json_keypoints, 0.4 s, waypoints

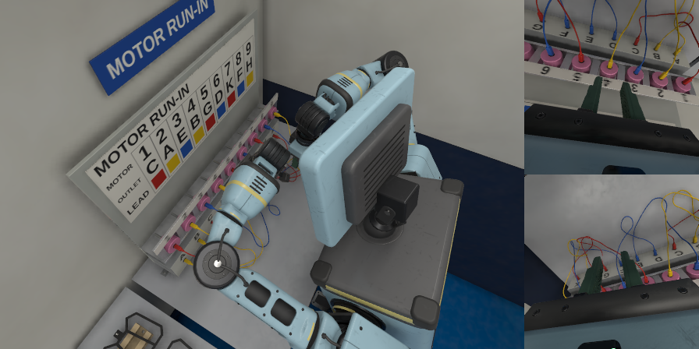R 365 -195 1143, 10 -2 -99, 15 99 0, 30. L 494 -52 1136, 50 0 -87, 0 100 0, 30. Base. Camera 186 370 1910, 28 -49 -83, -87 -49 -1
{"right": {"points": [353.3, -193.1, 1262.0, 361.5, -219.8, 1142.6, 368.9, -170.4, 1142.5]}, "left": {"points": [434.7, -51.9, 1239.6, 494.4, -26.7, 1135.6, 494.2, -76.6, 1135.4]}, "base": [0.0, 0.0, 0.000]}

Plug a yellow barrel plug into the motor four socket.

{"right": {"points": [353.7, -193.0, 1261.9, 361.9, -219.8, 1142.5, 369.3, -170.4, 1142.4]}, "left": {"points": [427.3, -52.0, 1247.9, 486.6, -26.9, 1143.6, 486.3, -76.8, 1143.3]}}
